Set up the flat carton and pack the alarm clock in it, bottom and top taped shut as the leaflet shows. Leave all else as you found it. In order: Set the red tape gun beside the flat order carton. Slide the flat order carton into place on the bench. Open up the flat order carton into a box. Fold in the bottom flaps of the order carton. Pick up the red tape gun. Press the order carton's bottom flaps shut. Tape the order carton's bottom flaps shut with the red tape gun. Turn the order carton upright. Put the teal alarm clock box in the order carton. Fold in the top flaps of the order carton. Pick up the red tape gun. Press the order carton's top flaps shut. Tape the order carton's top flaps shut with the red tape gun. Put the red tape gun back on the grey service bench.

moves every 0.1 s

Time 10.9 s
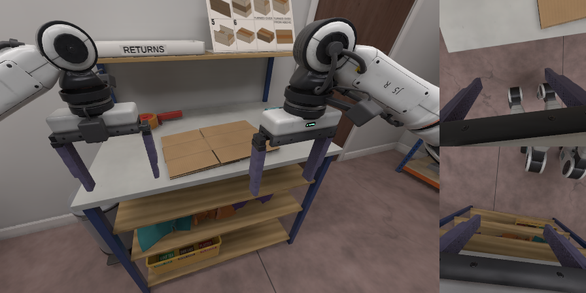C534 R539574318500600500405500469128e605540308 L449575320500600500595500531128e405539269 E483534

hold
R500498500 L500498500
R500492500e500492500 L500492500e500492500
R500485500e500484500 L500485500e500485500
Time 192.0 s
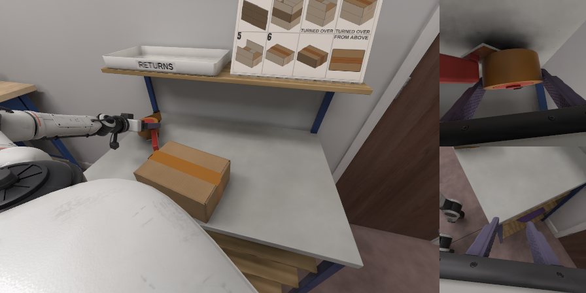C539 R614584292459579546575500566056e618549191 L414614431516550585402500518107e394542309 E549539

L503498507500490499500e515475521
L503499507500488500500e516483521
L504499507500487501500e516487519
L505500506500486501500
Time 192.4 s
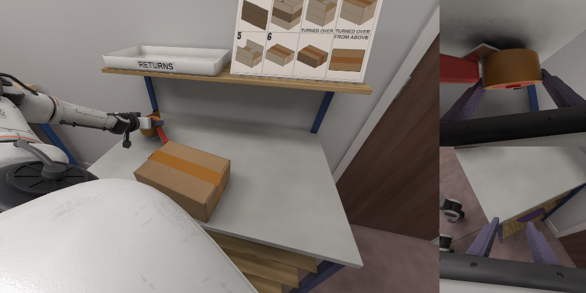C539 R614584292459579546575500566056e618549191 L416614434499550586400500499107e401533318 E549539

L505499506500485500500
L506499506500485499500
L506498506500485499500
L506498505500485500500
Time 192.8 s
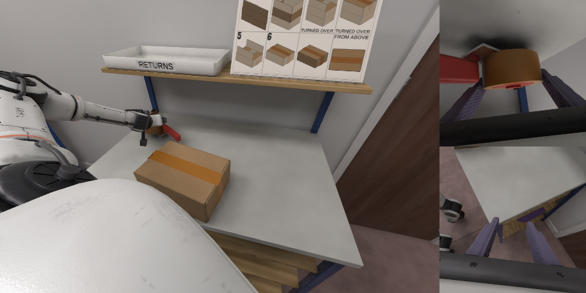C539 R614584292459579546575500566056e618549191 L419614437479551584403500476107e406536324 E549539

L506499504500485500500
L507499504501485500500
L507499504501485500500
L507499504501485500500
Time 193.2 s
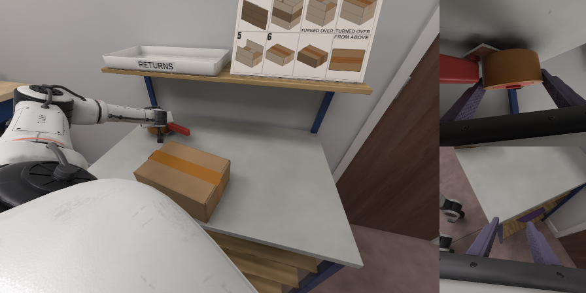C539 R614584292459579546575500566056e618549191 L421615439460551576411500454107e412544330 E549539

L508499503501485500500
L508499503501485500500
L508500502500485500500
L508500502500485500500
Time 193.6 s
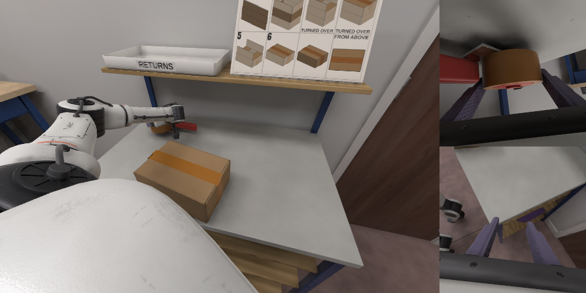C539 R614584292459579546575500566056e618549191 L424615440445551566423499436107e422554337 E549539

L508500502501485500500
L508501502501485500500
L508501501501486500500
L506503500501492500500
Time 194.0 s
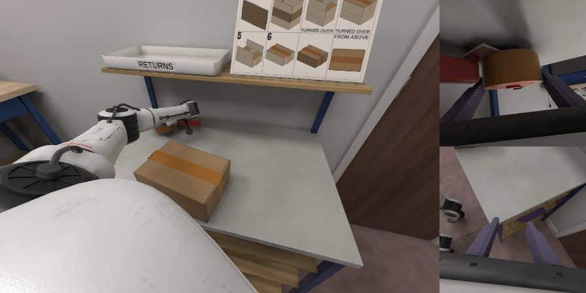C539 R614584292459579546575500566056e618549191 L428616441430551551441500419107e439561342 E549539

L503505500
L500505500
L500504500500500500500
L500502500
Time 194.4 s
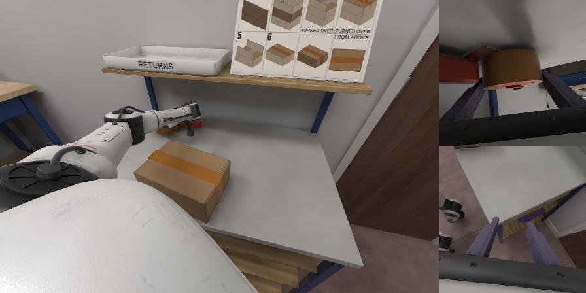C539 R614584292459579546575500566056e618549191 L428619441430551551441500419107e442563343 E549539

hold
L501500500
hold
hold
L500501500500500500521
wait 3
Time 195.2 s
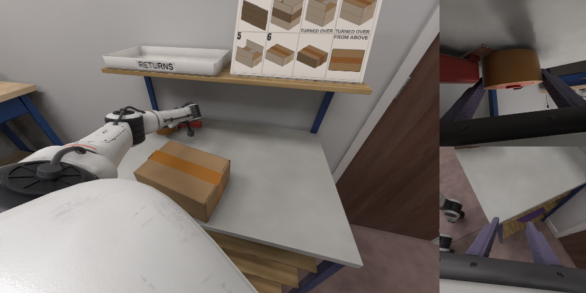C539 R614584292459579546575500566056e618549192 L428619441430550551441500419112e442563343 E549539

hold
hold
hold
hold
L503497498
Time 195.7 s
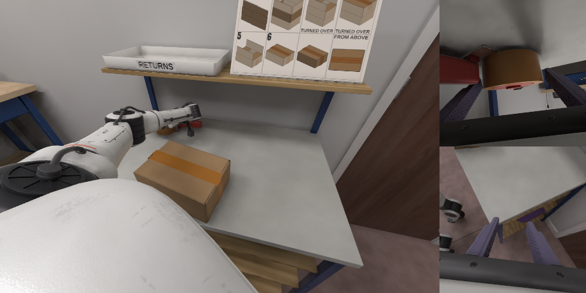C539 R614584292459579546575500566056e618549191 L428619441430550551441500419128e442563343 E549539

L508492494
L514487489
L520484485
L515484478
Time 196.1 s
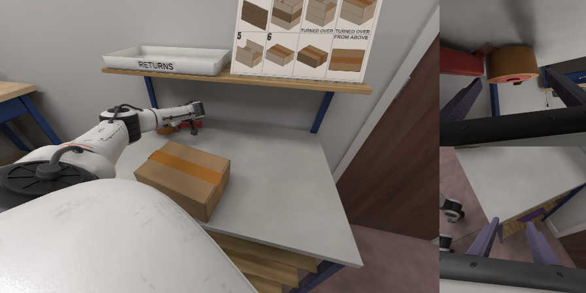C539 R614584292459579546575500566056e618549191 L433615438430551551441500419128e440561343 E549539

L497486468
L480487462
L470486463
L466484465
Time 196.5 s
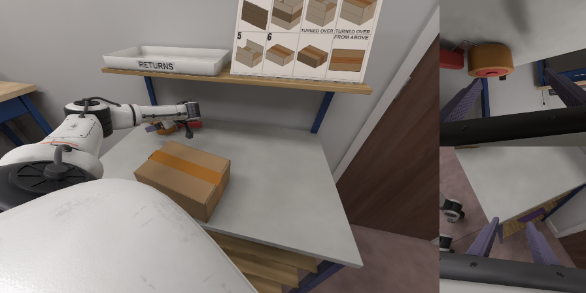C539 R614584292459579546575500567056e618549192 L430609424431550552441501420128e423553337 E549539

L465484466
L467483465
L474481462
L488481460
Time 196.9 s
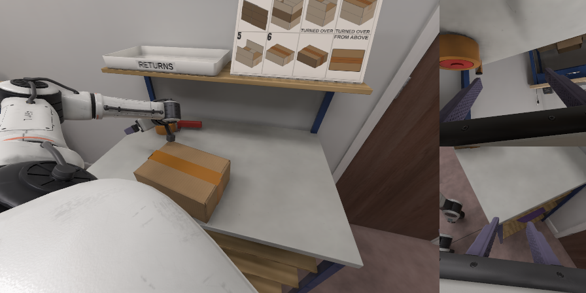C539 R614584292459579546575500567056e618549191 L417601409431550552441501420128e408538327 E549539

L508483461
L522482464
L526478467e500506501
L520480475e502505502
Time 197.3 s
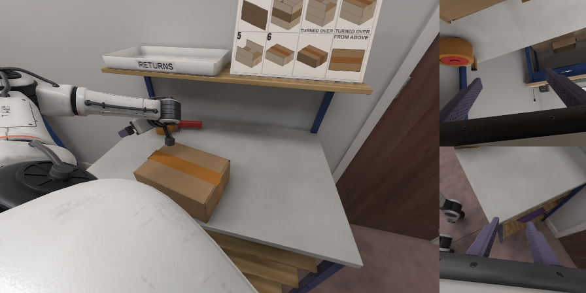C539 R614584292459579546575500566056e618549191 L421593392431550551441500420128e405535324 E549539

L510489488e501504502
Le501502501
hold
hold
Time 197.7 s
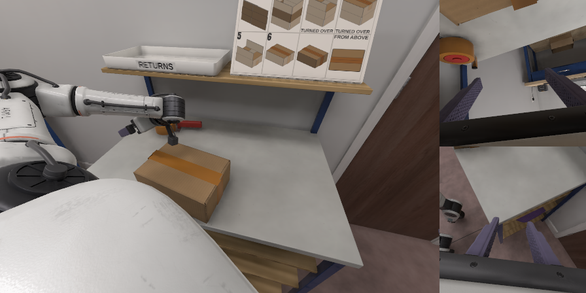C539 R614584292459579546575500566056e618549191 L425589387430551551441500419128e406536325 E549539

hold
hold
hold
hold
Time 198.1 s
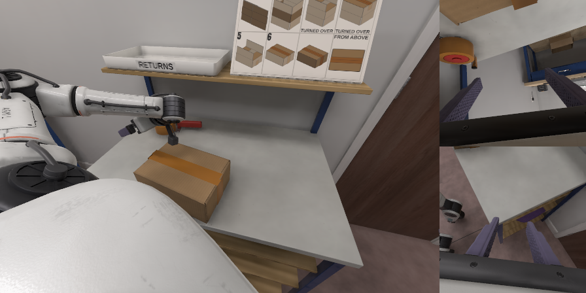C539 R614584292459579546575500566056e618549191 L425589387430550551441500419128e406536325 E549539

hold
hold
hold
hold
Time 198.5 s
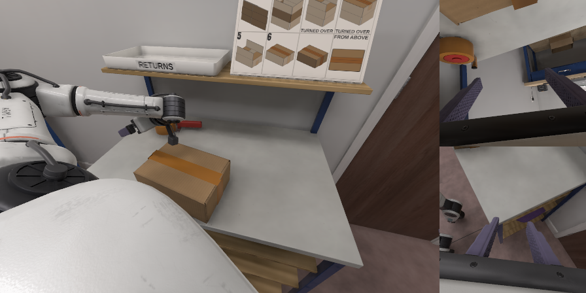C539 R614584292459579546575500566056e618549191 L425589387430550551441500419128e406536325 E549539

done
